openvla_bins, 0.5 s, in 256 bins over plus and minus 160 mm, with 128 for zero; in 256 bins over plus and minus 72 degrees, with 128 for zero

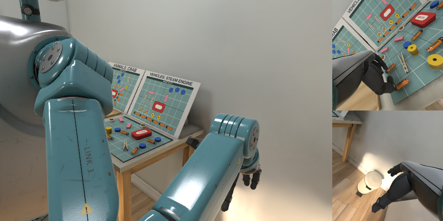R 172 198 522, -4 94 34, 71 -21 67, 96, tips 15 -12 123, 21 106 124, 4 106 125. L -380 56 1126, -4 94 35, -68 23 -70, 13, tips 17 -27 106, 18 -67 108, 6 -43 74. Base. Camera 1242, 4 -94 -34

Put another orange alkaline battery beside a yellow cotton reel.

128 128 128 128 128 128 255 128 128 128 128 128 128 128 128 128 145 119 151 128 124 127 35 128 128 128 128 128 128 128 128 128 128 128 128
